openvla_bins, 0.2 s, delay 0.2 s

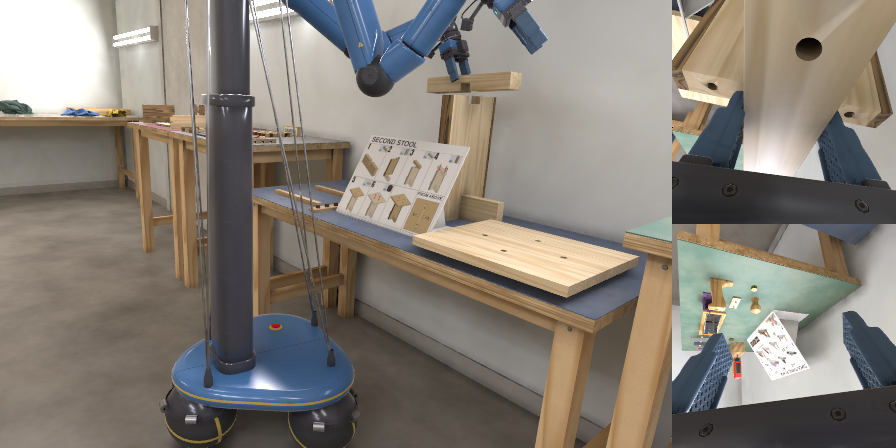R 434 -392 1038, 60 80 -1, 29 -21 93, 94. L 416 -485 1595, 21 97 -12, 77 -9 63, 60. Base. Camera 1089, 4 -97 -26

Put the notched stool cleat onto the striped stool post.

128 128 128 128 128 128 255 127 131 129 128 128 128 127 128 128 128
